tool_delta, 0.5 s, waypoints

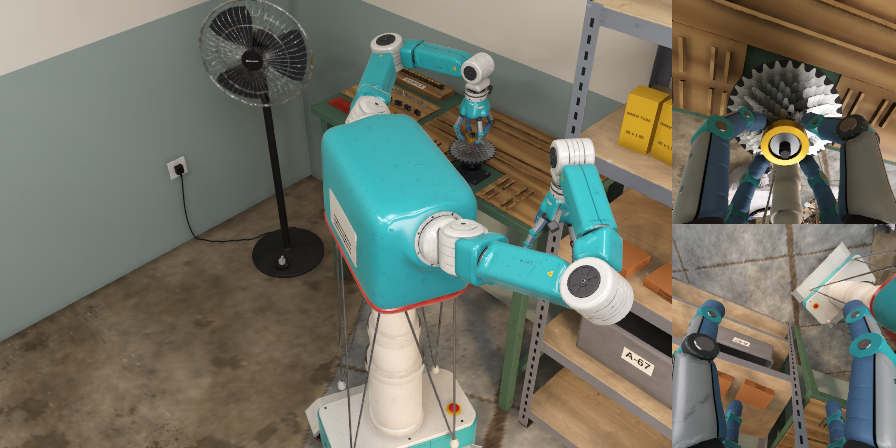R 396 1003 1113, 0 100 0, -31 0 95, 126, tips 0 -73 123, 72 0 123, 0 72 123, -72 0 123. L 320 1132 1726, 0 100 0, 98 0 20, 47, tips 0 30 123, 30 0 123, 0 -31 123, -30 0 123. Base. Camera 1263, -4 64 77, 100 7 0

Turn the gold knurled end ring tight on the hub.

R500500500500500500500i500500500r500500500 L499500499500500366491t500495500i495500500m500505500r504500500 B500500500
